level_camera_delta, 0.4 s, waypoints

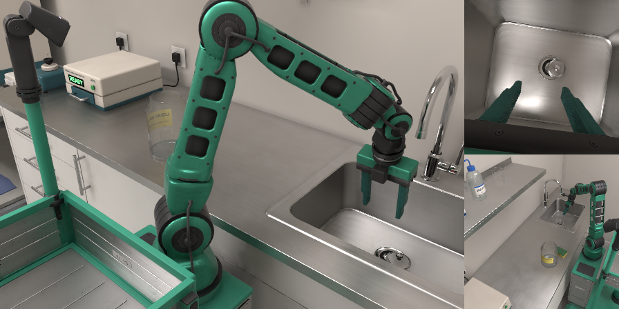R 382 657 913, 16 97 20, 76 1 -65, 77. Camera 859, 0 49 87, 100 0 0

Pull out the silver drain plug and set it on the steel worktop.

R563621499504500495500
